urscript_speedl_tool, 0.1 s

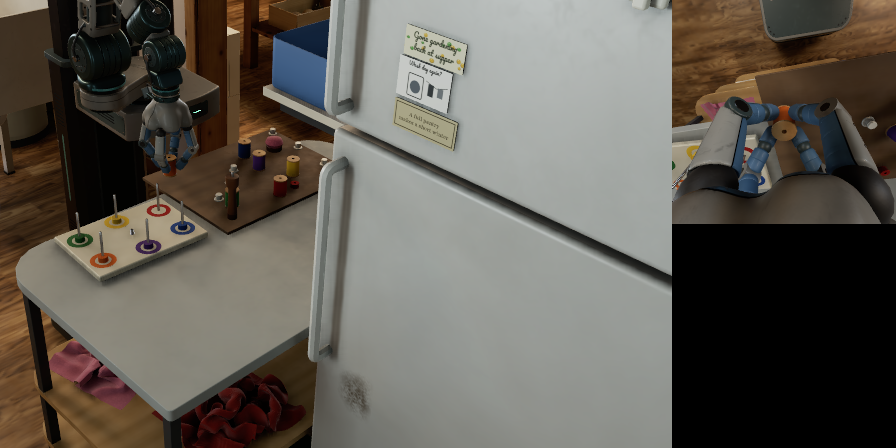R -322 926 1675, 0 100 0, 99 0 -14, 27, tips 0 -22 157, 22 0 158, 0 24 157, -23 0 157. Camera 988, 4 54 84, 100 -7 0

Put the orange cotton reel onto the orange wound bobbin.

speedl(in_tool([-0.190, -0.015, -0.123, 0.00, 0.00, 0.00]), a=5)
rq_move(235)
set_thumb([0.000, 0.000, 0.000])
set_index([0.000, 0.000, 0.000])
set_middle([0.000, 0.000, 0.000])
set_ring([0.000, 0.000, 0.000])
